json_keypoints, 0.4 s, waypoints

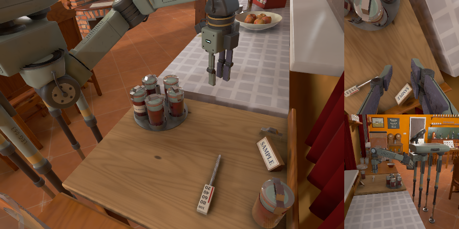R 702 183 199, 2 5 -100, 49 87 5, 34. Base. Camera 802 -331 504, -34 67 -66, 91 40 -7
{"arm": {"points": [700.0, 176.9, 319.2, 689.1, 159.5, 198.0, 715.6, 206.6, 200.9]}, "base": [0.0, 0.0, 0.000]}

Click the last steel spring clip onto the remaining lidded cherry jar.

{"arm": {"points": [828.0, 167.2, 240.7, 824.6, 155.7, 118.3, 838.7, 207.5, 125.0]}}
